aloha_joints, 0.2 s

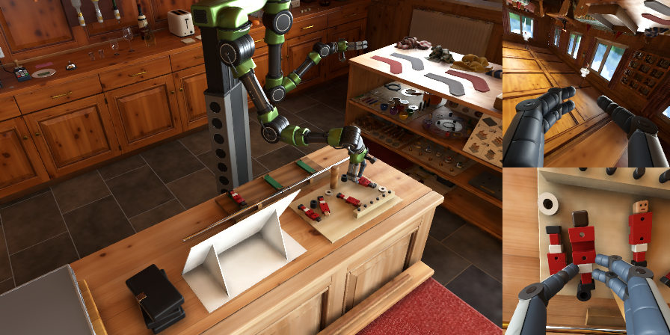R joints 8 23 83 37 -92 105, 634 -236 930, 6 -5 -100, -32 -95 3, 20, tips 0 -19 145, 12 21 147, -12 15 145. L joints 52 -10 137 2 -38 -77, 456 543 1243, 97 19 13, -16 96 -21, 31, tips 0 25 146, 12 -24 147, -12 -24 147. Torso joints 690. Base. Camera 857 -1621 1967, -38 72 -58, 90 43 -6
[0.900, -0.176, 2.383, 0.039, -0.671, -1.352, 0.25, 0.000, 0.025, 0.146, 0.012, -0.024, 0.147, -0.012, -0.024, 0.147, 0.136, 0.396, 1.446, 0.642, -1.613, 1.830, 0.16, 0.000, -0.019, 0.145, 0.012, 0.021, 0.147, -0.012, 0.015, 0.145, 0.690, 0.000, 0.000, 0.000]

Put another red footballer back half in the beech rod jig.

[0.901, -0.176, 2.384, 0.041, -0.671, -1.353, 0.25, 0.000, 0.025, 0.146, 0.012, -0.024, 0.147, -0.012, -0.024, 0.147, 0.019, 0.318, 1.698, 0.607, -1.652, 1.806, 0.04, 0.000, -0.011, 0.142, 0.012, 0.011, 0.144, -0.012, 0.012, 0.144, 0.690, 0.000, 0.000, 0.000]
